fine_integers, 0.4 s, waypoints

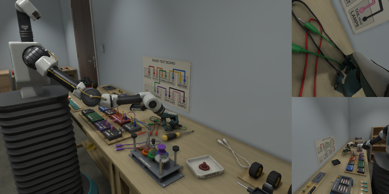R 590 -571 1, 6 -37 -93, 99 16 0, 8, tips 17 31 106, 18 63 108, 6 43 75, -10 40 66, -21 39 59. Base. Camera -93 -1326 533, 53 79 -31, 82 -57 -3
59017,-57062,140,18302,21553,-3512,781,1738,3056,10646,1813,6336,10779,625,4339,7453,-981,3999,6590,-2096,3938,5924,0,0,0

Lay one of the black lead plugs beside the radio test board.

59100,-57342,85,18206,21603,-3598,810,1741,3034,10657,1809,6351,10786,607,4347,7399,-974,4000,6558,-2138,3951,5862,-11,-1,0
